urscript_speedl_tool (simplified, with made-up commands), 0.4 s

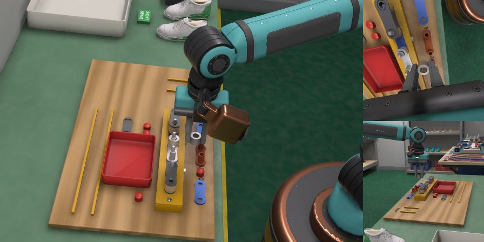R 121 873 1014, 0 100 0, 100 0 -4, 23. Camera 972, 6 63 77, 99 -10 0

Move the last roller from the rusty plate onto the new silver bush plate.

speedl(in_tool([-0.033, -0.081, 0.015, 0.00, 0.00, 0.00]), a=5)
rq_move(255)
